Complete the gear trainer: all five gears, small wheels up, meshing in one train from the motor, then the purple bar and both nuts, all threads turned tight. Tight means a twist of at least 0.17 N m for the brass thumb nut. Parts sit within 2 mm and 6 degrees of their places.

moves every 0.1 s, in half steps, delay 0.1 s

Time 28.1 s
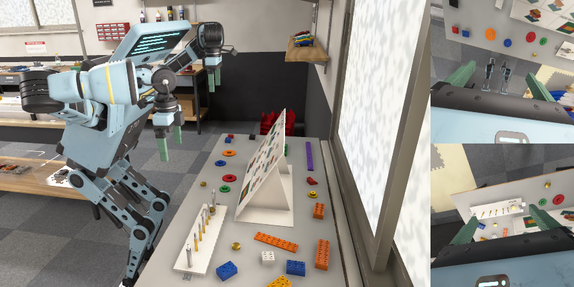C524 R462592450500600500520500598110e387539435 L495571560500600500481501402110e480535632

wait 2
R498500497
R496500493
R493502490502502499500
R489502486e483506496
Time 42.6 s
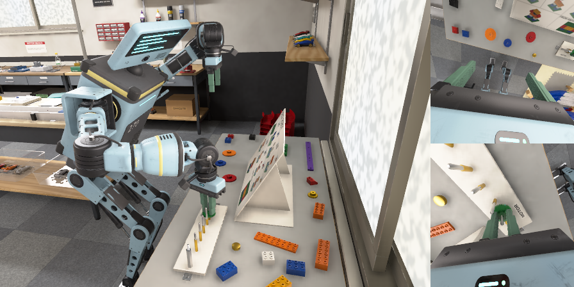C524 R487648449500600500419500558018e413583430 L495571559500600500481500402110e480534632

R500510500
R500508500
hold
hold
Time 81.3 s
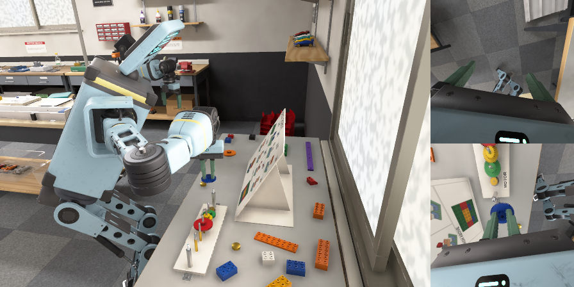C524 R487628468500600501400500504018e454578397 L432615647500600500577500436110e362577675

R486502383499484498500e376494466
R487504384500486500500e382496476
R488508389500490500500e397494488
R487514403497492499500e421498496
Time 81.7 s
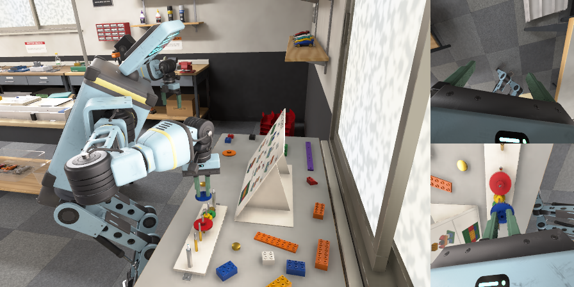C524 R483628439500600501400500491018e421576389 L432614647500600500577500436110e362577675

R490518423
R496524450
R498526475
R499516491500500500500
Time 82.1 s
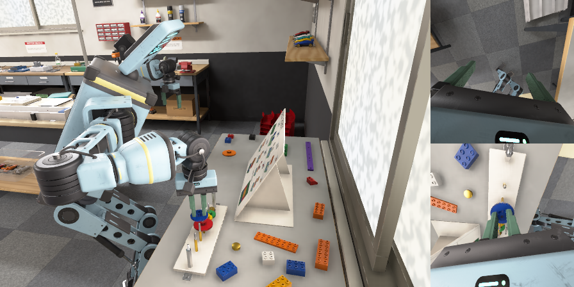C524 R482632425500600500401500488018e413575389 L432615647500600500577500436110e362577675

hold
hold
hold
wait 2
R501502502500504500500
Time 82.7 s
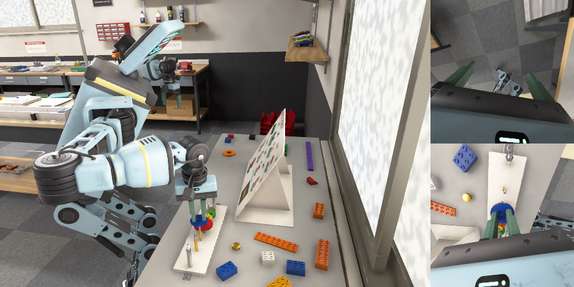C524 R481634423500600500401500488018e412575389 L432615647500600500577500436110e362577675

R501504502500506500500
R500506500
R500506500
R500508500
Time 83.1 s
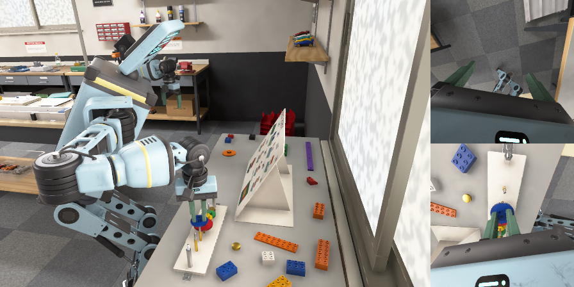C524 R482635424500600500400500491018e412575389 L432615647500600500577500436110e362577675

R500510500
R500510500
R500510500
R500510500
